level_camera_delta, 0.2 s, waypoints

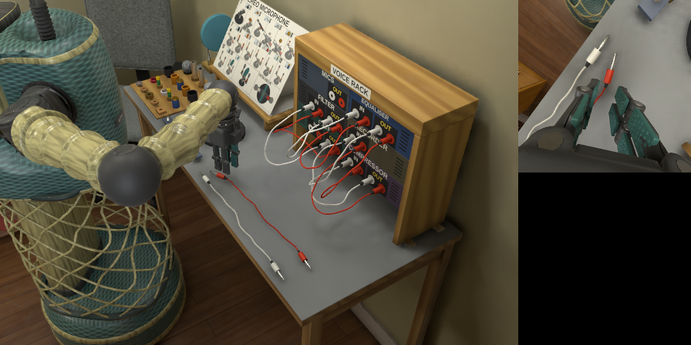R -122 956 1177, -2 100 0, 58 1 82, 27. Camera 1827, -2 65 76, 100 3 0

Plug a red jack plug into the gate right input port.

R501528501500501500500
